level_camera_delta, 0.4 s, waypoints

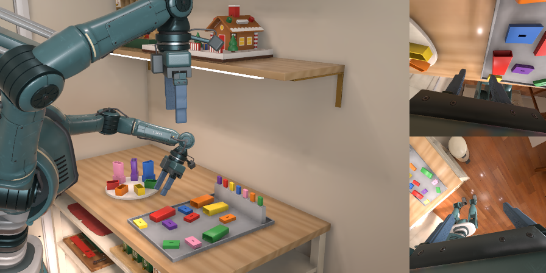R -61 197 855, 0 100 0, 24 0 -97, 110. L -171 650 1497, -48 84 -25, 46 0 -89, 54. Base. Camera 737, 0 28 96, 100 1 0

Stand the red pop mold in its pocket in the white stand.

R500500500 L518535442495464507500
